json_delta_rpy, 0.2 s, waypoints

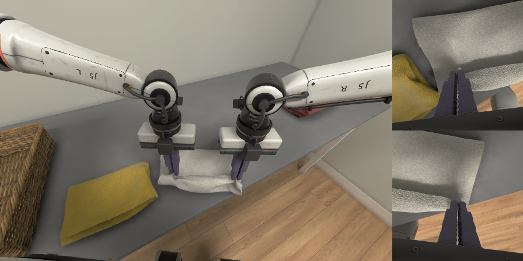R 360 -91 841, -10 0 -100, 9 -100 -1, 4. L 357 96 840, -10 -1 -99, 5 -100 0, 4. Base. Head 6 46. Camera 150 8 1235, 69 7 -72, 10 -100 0

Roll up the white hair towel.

{"right": {"position": {"x": -7.4, "y": -0.7, "z": -14.1}, "rotation": {"roll": -0.2, "pitch": 2.5, "yaw": 0.0}, "grip": 0.05}, "left": {"position": {"x": -7.6, "y": 0.2, "z": -14.0}, "rotation": {"roll": -0.2, "pitch": 2.0, "yaw": 0.0}, "grip": 0.05}}
